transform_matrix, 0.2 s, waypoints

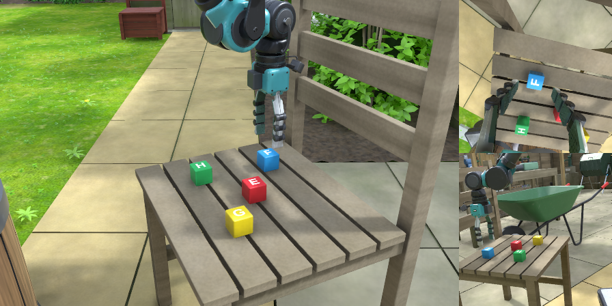R 281 735 518, 0 0 -100, 94 -35 0, 72. Camera 860 65 920, -65 61 -45, 69 72 -2
matrix: 0.345 0.939 0.000 0.281 0.939 -0.345 0.003 0.735 0.003 -0.001 -1.000 0.518; gripper: 0.072

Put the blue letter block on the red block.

matrix: 0.345 0.938 0.001 0.281 0.938 -0.345 0.002 0.735 0.002 0.000 -1.000 0.503
